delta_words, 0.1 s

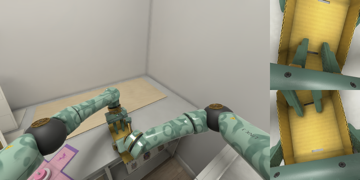R -54 514 303, -30 79 54, 88 0 48, 110. L -85 513 356, 16 94 -30, -88 0 -48, 26. Base. Camera 530, 0 56 83, 100 0 0

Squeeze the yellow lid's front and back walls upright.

R down 4 near 2 tipaway 0 close 10 L down 6 near 1 tipaway 0 open 1 B500500500
